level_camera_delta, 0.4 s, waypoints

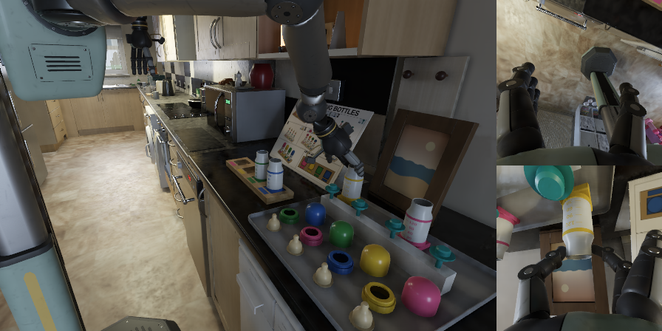R 307 287 702, 63 77 14, -23 0 97, 35, tips 0 -28 145, 23 98 134, 0 25 146, -23 98 133. L -410 31 1102, 0 100 1, 63 1 -77, 126, tips 0 76 145, 23 -74 147, 0 -74 147, -23 -74 147. Base. Camera 1331, 0 37 93, 100 0 0

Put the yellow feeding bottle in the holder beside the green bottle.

R462426529500500500485t500513496i500489507m500481494r500491507 L499500499500500500500 B500500500
